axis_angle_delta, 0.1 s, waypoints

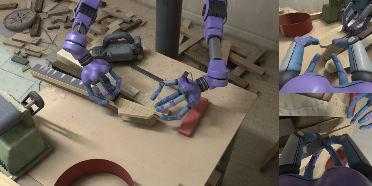R 679 -349 102, 40 48 -78, 90 -4 44, 31, tips 0 -39 178, 12 -1 167, -1 12 167, -37 7 177. L 763 -163 110, 23 -92 -31, -63 -39 68, 65, tips 0 43 179, 42 0 179, 0 -42 179, -42 0 179. Camera 1640 -306 1185, -67 5 -74, 10 99 -2

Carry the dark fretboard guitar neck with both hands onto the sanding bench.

right position: 0.0 0.0 0.2; rotation: -0.18 0.59 0.79 0.4; gripper: 1.5; thumb: 0.0 1.9 -0.9; index: -0.1 0.0 -0.1; middle: 0.1 0.0 0.0; ring: 2.8 -2.0 -1.4
left position: 0.6 -2.1 -0.7; rotation: 0.76 -0.62 0.22 0.5; gripper: 6.1; thumb: 0.0 -0.3 0.0; index: -0.3 0.0 0.0; middle: 0.0 0.3 0.0; ring: 0.3 0.0 0.0
